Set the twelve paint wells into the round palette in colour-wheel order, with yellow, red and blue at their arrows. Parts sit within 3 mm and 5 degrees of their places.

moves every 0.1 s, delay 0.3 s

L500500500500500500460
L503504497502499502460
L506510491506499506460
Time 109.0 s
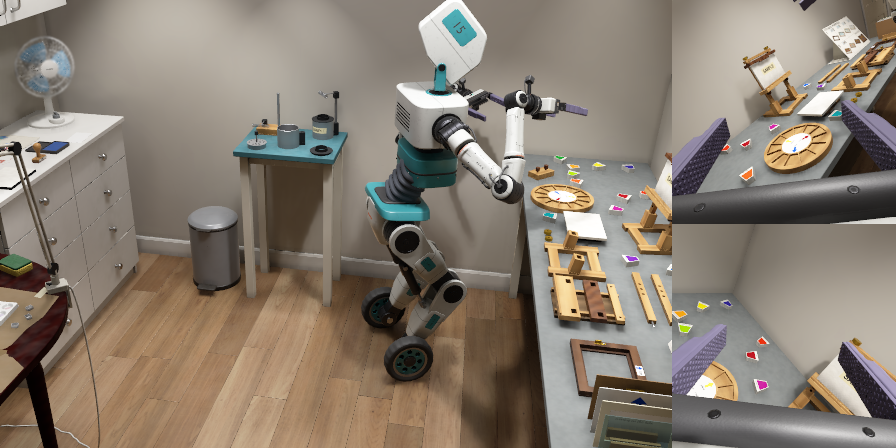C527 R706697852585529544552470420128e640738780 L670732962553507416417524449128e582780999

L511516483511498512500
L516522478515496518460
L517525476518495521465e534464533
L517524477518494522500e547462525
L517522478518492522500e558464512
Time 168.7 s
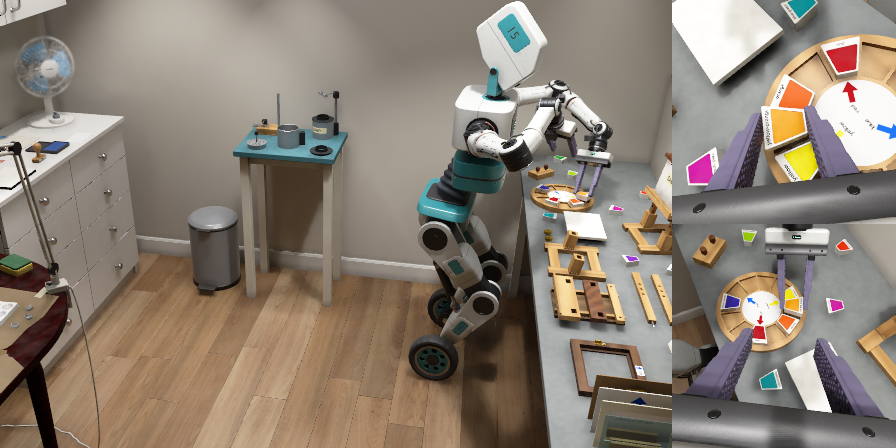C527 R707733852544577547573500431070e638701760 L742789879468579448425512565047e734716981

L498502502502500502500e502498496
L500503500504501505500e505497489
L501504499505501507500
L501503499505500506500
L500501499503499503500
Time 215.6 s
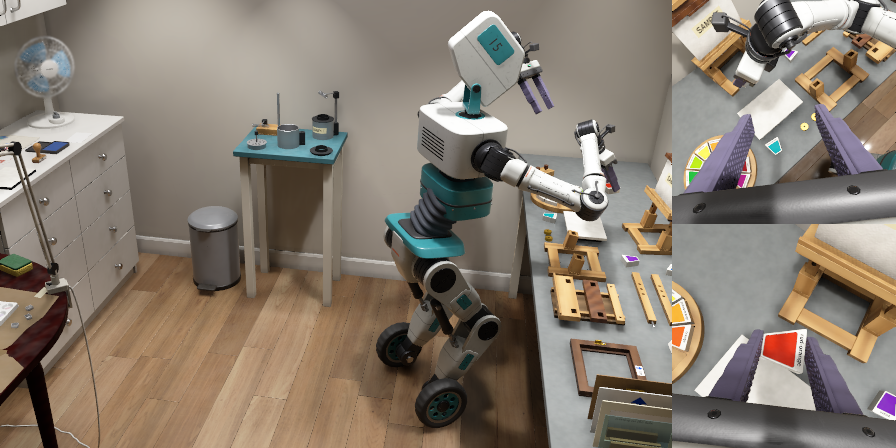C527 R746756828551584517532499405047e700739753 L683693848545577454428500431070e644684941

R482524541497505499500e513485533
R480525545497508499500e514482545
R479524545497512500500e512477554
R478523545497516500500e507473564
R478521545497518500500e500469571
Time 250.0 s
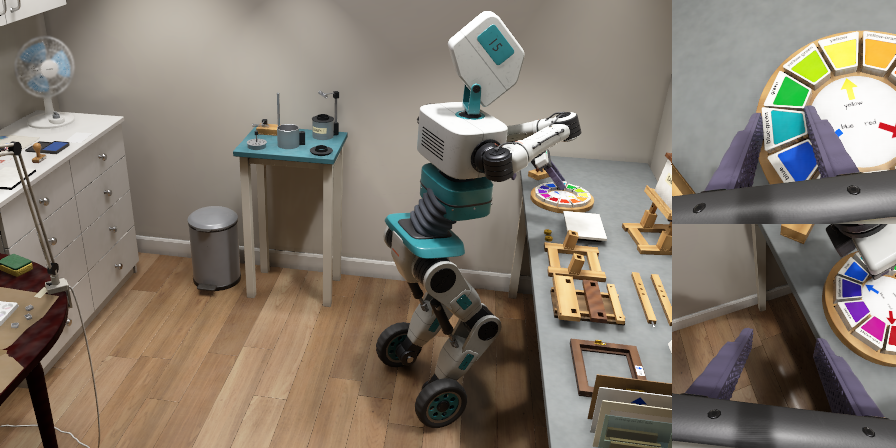C527 R668776899542577549575500434070e694698821 L733792914565576497481512402047e625750955

L500502500495500501500
hold
L500500500500500500500
hold
hold
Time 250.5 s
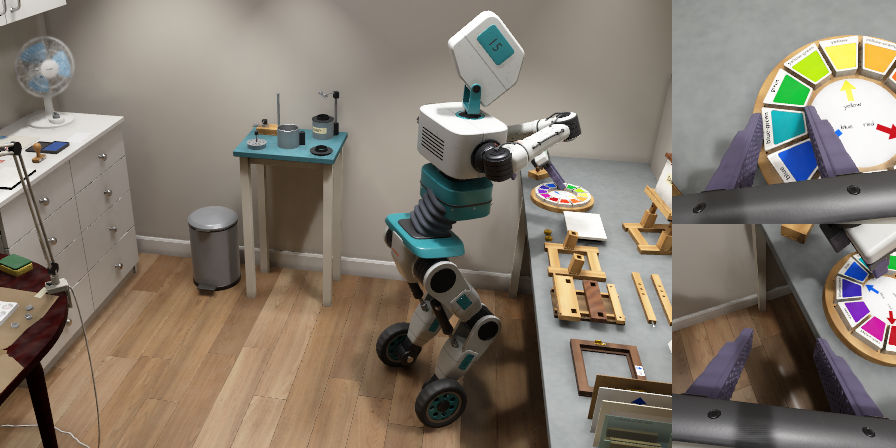C527 R668776899542577549575500434070e694698821 L733794914563577488481500402047e624750956

L500500500500500500523
hold
hold
hold
hold
hold
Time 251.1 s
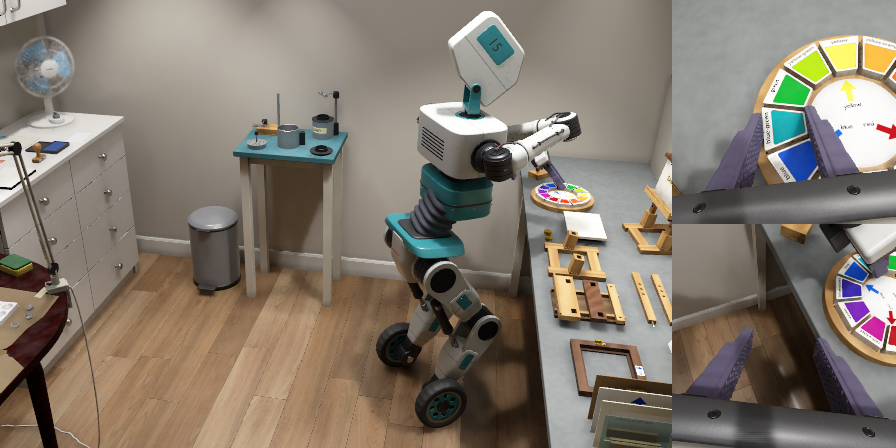C527 R668776899542577549575500434070e694698821 L733794914563576488481500402047e624750956

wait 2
L500493500
L500485499
L499475497
L496468493500500499540
L490464482500500498500
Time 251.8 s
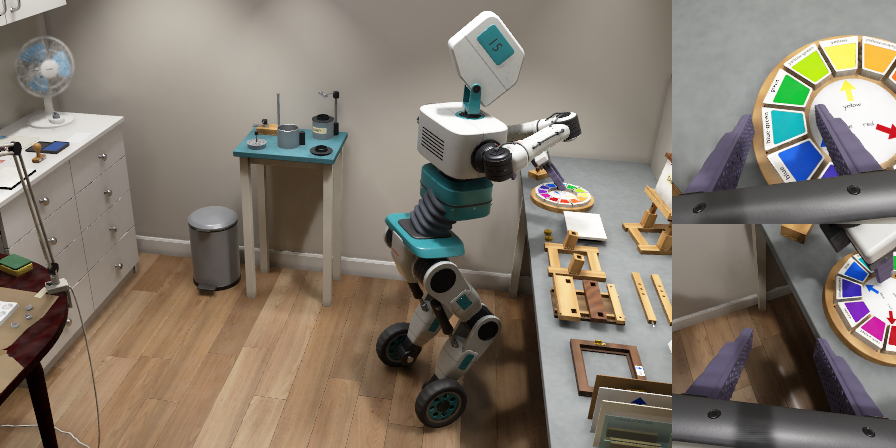C527 R668776899542577549575500434070e694698821 L733793914563576488481500402070e624750956

L485463471499500497500
L483461467499500496500
L484460469499500496500
L488467476499500497500
L492476484
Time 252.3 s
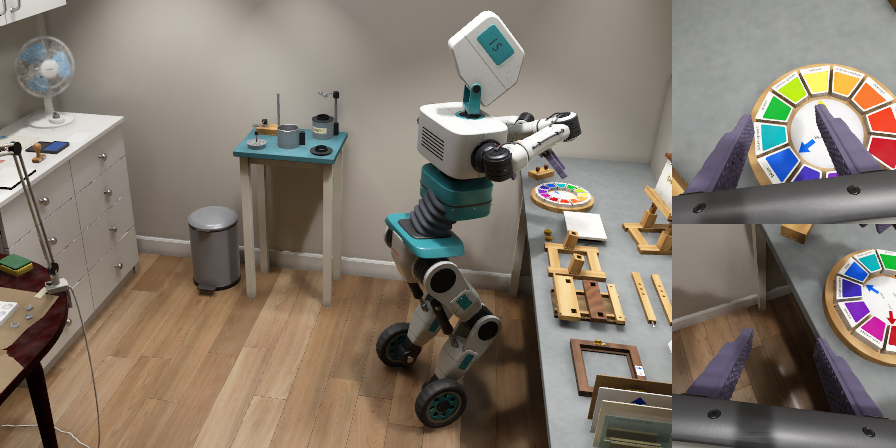C527 R668776899542577549575500434070e694698821 L729775906566574487481500402070e626745957

L496488492
L499496497
hold
hold
L500500500500500499500
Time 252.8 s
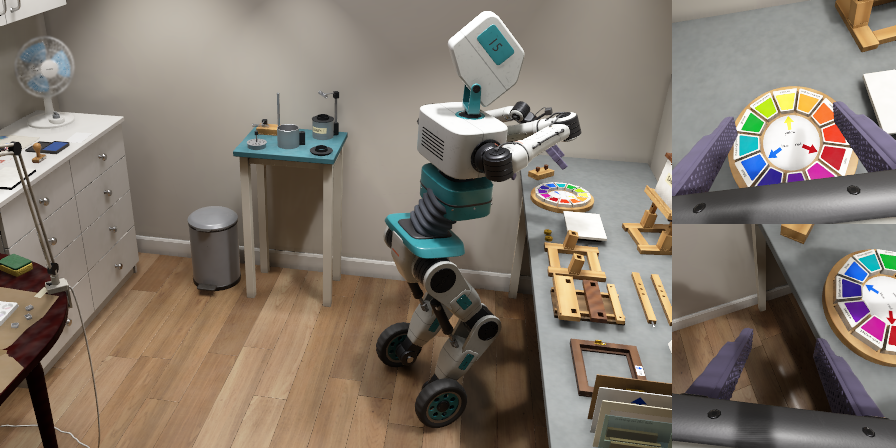C527 R668776899542577549575500434070e694698821 L723760895569571487481500402110e631742956

hold
hold
hold
hold
hold
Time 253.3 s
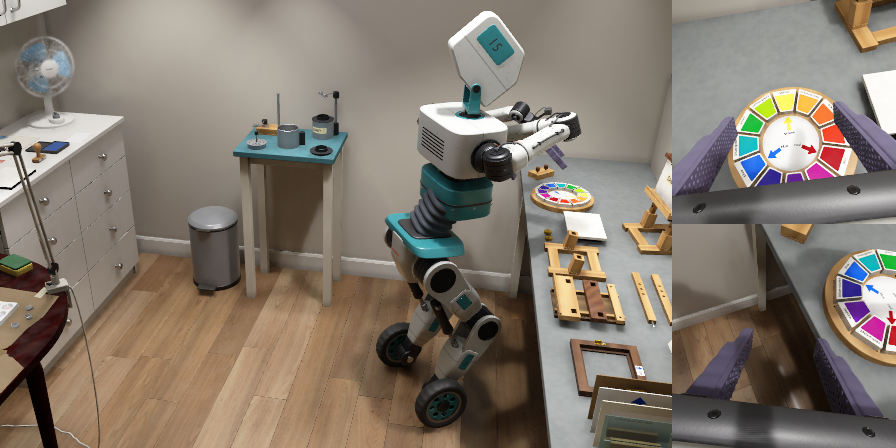C527 R668776899542577549575500434070e694698821 L723760895570571487481500402110e630742956

hold
hold
hold
hold
hold
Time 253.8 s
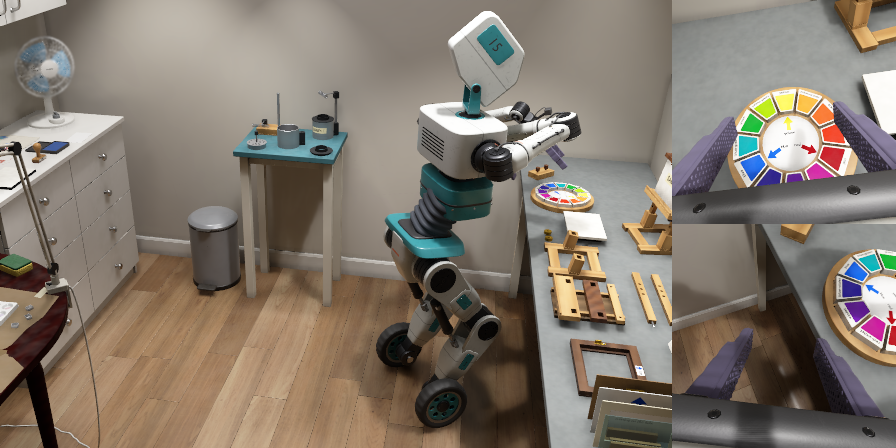C527 R668776899542577549575500434070e694698821 L723760895570571486481500402110e630742956

hold
hold
hold
hold
hold
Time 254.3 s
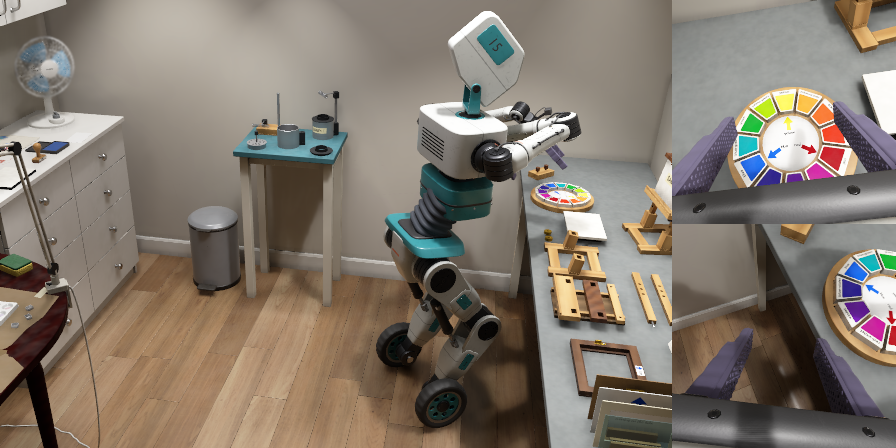C527 R668776899542577549575500434070e694698821 L723760895570571486481500402110e630742956

done
